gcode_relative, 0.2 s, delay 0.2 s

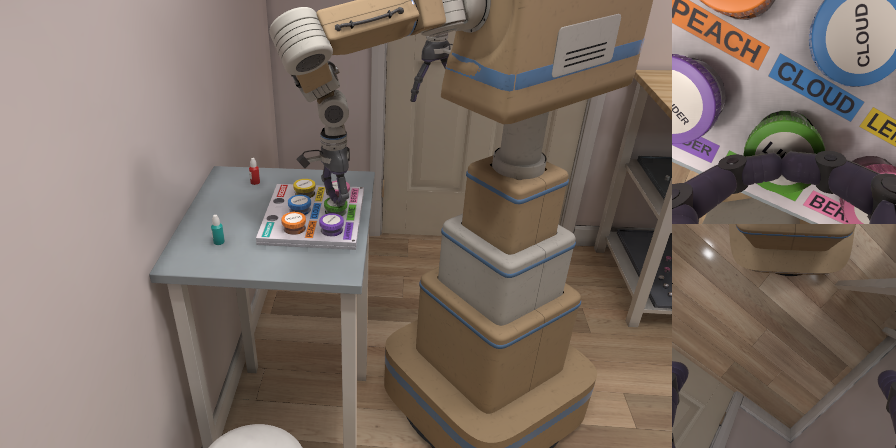R 360 -21 937, -2 0 -100, 0 100 0, 126, tips 0 -74 146, 0 74 147. L 155 445 829, 0 0 -100, 99 -13 0, 0, tips 0 6 130, 0 -8 131. Base. Camera -885 1088 1559, 71 -44 -54, -54 -84 -2

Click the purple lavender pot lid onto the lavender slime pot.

T1 G91 G1 X-0.9 Y-0.5 Z0.3
T2 G91 G1 X-29.7 Y22.5 Z-5.0
T2 M100 (thumb) 0.0 -7.7 -5.3
T2 M100 (index) 0.0 10.9 -8.3
